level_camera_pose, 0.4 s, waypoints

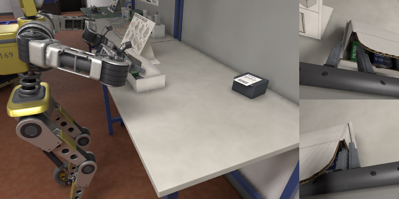R -40 413 956, 78 54 30, 36 1 -93, 2. L -146 393 1142, 77 57 30, 37 -2 -93, 32. Base. Camera 528, 0 52 85, 100 1 0
R490603489578554530536501407002 L463598535577557530537498407032 B500500500

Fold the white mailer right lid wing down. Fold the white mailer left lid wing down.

R490603489578554530535501406000 L457592550571565528538499407032
